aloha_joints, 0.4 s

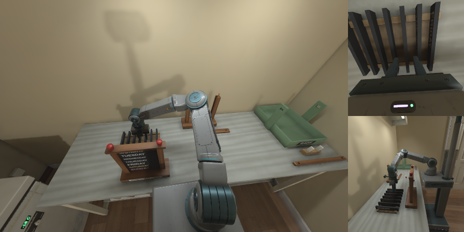R joints 11 70 70 100 107 -68 84, 503 289 107, 0 0 -100, -3 -100 0, 37. Torso joints 605. Base. Camera 4 139 799, 70 -10 -71, -14 -99 0
[0.188, 1.229, 1.224, 1.740, 1.874, -1.188, 1.459, 0.33, 0.605, 0.000, 0.000, 0.000]

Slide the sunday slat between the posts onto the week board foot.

[0.158, 1.323, 1.145, 1.724, 1.773, -1.121, 1.492, 0.33, 0.607, 0.000, 0.000, 0.000]
